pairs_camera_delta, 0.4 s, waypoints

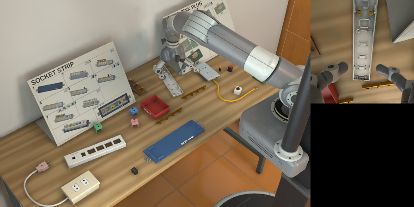R 78 -136 1979, 0 73 68, 93 -26 27, 60, tips 0 -43 167, 30 125 157, 0 40 169, -30 125 157. Base. Camera 1318, 0 -73 -68

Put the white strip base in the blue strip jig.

position x=+1 y=+32 z=+30 grip=+1 thumb thumb_x=+0 thumb_y=-1 thumb_z=+0 index index_x=+0 index_y=+0 index_z=+0 middle middle_x=+0 middle_y=+1 middle_z=+0 ring ring_x=+0 ring_y=+0 ring_z=+0
